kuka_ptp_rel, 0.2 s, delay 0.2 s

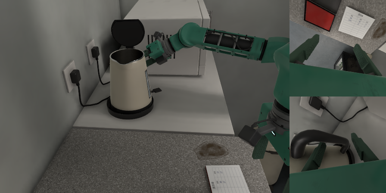R joints 29 -10 26 79 40 -46 21, 583 -482 117, 86 -14 -49, -44 -69 -57, 75. L joints -24 -29 37 105 62 -151 86, 315 98 123, 0 0 -100, 0 -100 0, 104. Torso joints 511. Base. Camera 563 407 521, -1 -85 -53, -100 4 -5

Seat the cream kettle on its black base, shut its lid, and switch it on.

R: PTP_REL {A1 0.15, A2 -1.29, A3 2.85, A4 3.18, A5 0.56, A6 -8.67, A7 -1.92}
R: GRIP(34.8)
L: PTP_REL {A1 -0.01, A2 -0.10, A3 0.00, A4 0.07, A5 0.01, A6 0.00, A7 0.01}
